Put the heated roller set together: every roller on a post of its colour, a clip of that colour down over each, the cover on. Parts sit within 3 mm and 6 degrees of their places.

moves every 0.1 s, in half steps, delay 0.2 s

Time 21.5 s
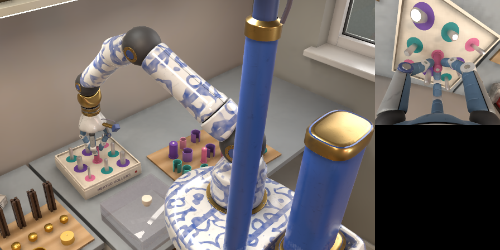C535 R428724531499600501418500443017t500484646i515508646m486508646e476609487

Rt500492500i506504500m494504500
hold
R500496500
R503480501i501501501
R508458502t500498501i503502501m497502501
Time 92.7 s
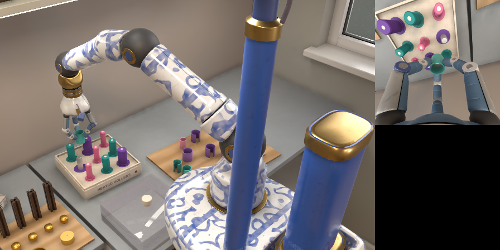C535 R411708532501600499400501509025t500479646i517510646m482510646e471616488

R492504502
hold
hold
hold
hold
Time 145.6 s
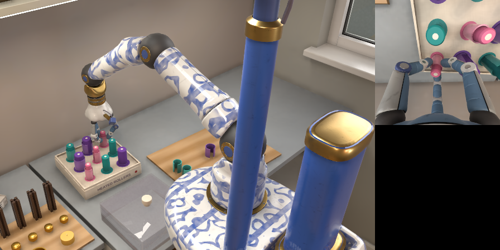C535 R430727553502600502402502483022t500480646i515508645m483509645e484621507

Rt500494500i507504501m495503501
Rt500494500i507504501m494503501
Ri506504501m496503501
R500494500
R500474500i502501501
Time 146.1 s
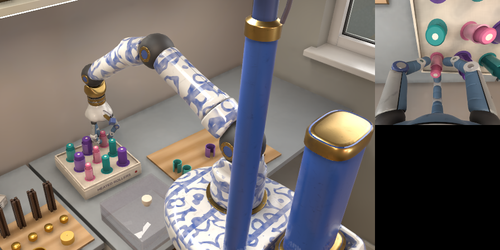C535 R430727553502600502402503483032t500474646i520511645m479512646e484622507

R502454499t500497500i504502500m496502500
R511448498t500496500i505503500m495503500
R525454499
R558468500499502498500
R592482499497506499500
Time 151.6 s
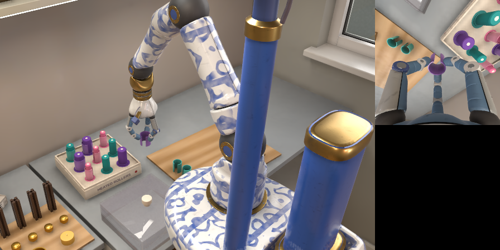C535 R467710533501600500426501568030t500476646i519511645m480512646e504587490

R446506483501508502500
R474506492
hold
hold
hold
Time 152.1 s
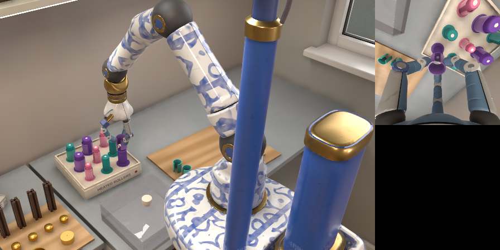C535 R451710528500600500435500576030t500476646i519511645m480512646e494591486

R499526503501500497500
R498552504500500493500i483492492m519487489
R498570504501500495500
R501572502
R500562500
R500544500
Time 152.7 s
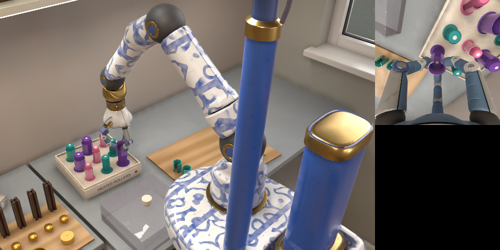C535 R451721529504600500435502576030t500476646i519511645m480512646e488598490

R500524500
R500512500500500500500t500512495i487494495m515490493
R501508502t500504499i496498499m505496499
R501504502t500499500i501500500m500500501
R500502500t500499500i501501500m499501500
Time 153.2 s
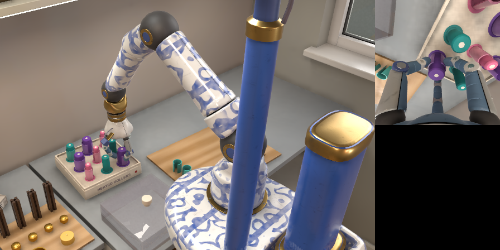C535 R451727529503600501435502576030t500476646i519511645m480512645e486601492

R500500500t500498500i501501500m499501500
Rt500498500i502501500m498501500
Rt500494500i506503500m495503500
Rt500493500i507504501m493503500
Rt500495500i506504501
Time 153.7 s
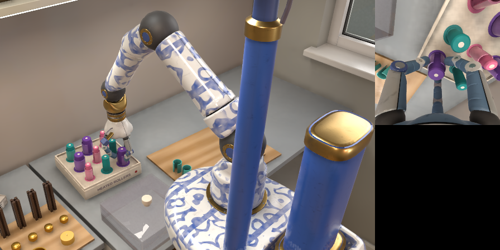C535 R451727529504600500435502576036t500473646i521512645m477514646e486601492

Rm497501500
R500496500
R500474500i501501500
R502452499t500502500i498499500m502499500
R510440497t500501500
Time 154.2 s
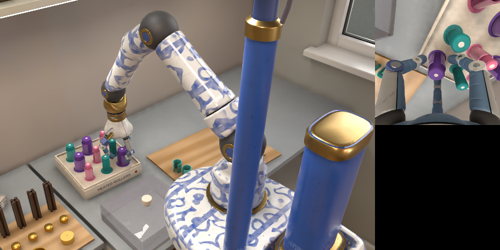C535 R451726529504600500435502576050t500467646i528516646m471517646e487600491

R521442497t500506499i491495498m508495498
R554462494500502500500t500503500i498499500m503499500
R586488489500504500500t500506499i494496498m507496498
R610510486498506501500t500500501i502501501m499501501
R619524486499508503500m498501501
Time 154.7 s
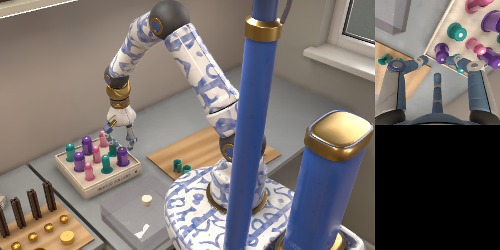C535 R458714528503600501436501577039t500471646i523514646m476514646e497589486

R624530485499506503500
R622532486498506501500
R619536486498506501500
R608538487500506500500
R582534489500504500500
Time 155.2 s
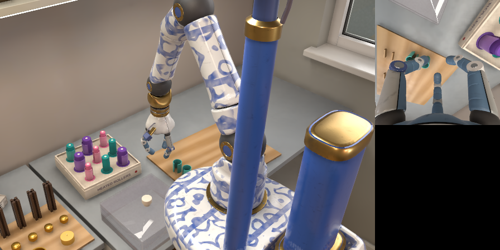C535 R490721524500600500440500580041t500471647i524514646m475515646e511585492

R552530493
R526520496
hold
hold
hold
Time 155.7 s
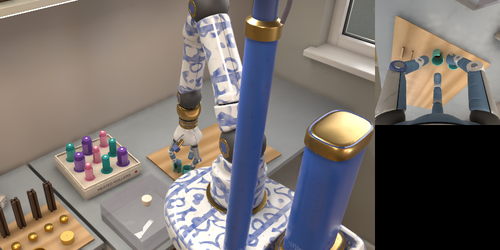C535 R506728522500600500442500582041t500471647i524514646m475515646e516587498

R497518502
R496536500t500503500i498499500m502499500
R496538500t500505500i496498500m504498500
R498528501t500505500
R500514500t500505500i496498500m504498500
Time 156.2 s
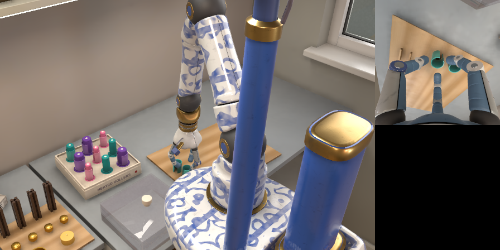C535 R506733522500600500442500582040t500473647i524514646m476514646e513591502

Rt500505500i496498500m504497500
R500500500i496497500m504497500
Rt500501500i500499500m501499500
Rt500505497i494496497m507496496
Rt500509495i489494494m512493494
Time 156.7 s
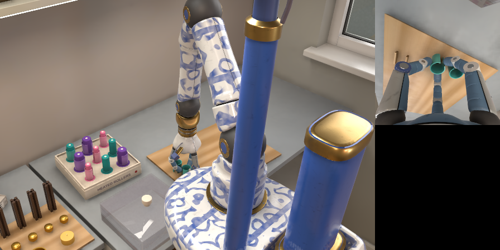C535 R505736522500600500442500582028t500479647i519511647m480512647e513593504

Rt500511495i487493493m514492493
hold
Ri490497496m514491493
Ri491499497m514490493
hold
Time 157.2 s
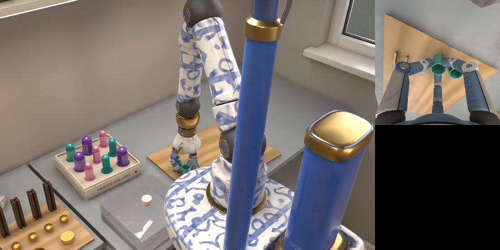C535 R505736522500600500442500582022t500482645i515507644m481512646e513593504

R500496500t500509496i490499496m515489492
R500478500i489498496m515488492
R499456498m515488491
R494440497t500509496m516488491
R482434497t500510495i488498495m518488490
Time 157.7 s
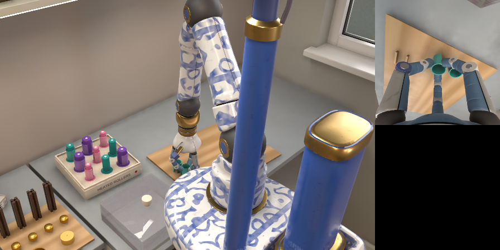C535 R505734522500600500442500582022t500482645i515508644m481512646e513592502

R450438497500496500500t500512494i486497493m520487488
R416446496500494500500
R393458496500492500500m520486488
R386468495498490501500i487497494
R381474496498490501500
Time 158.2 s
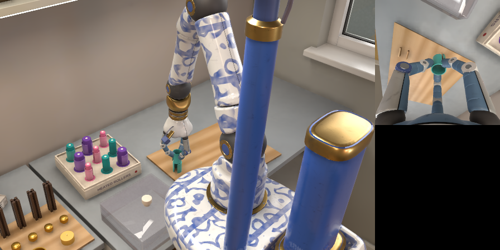C535 R495718521500600500440500580021t500482645i514508644m481511646e513582488

R379476495500490500500
R378478493500490500500
R378478493500490500500
R383482495501490502500
R393488496501492502500
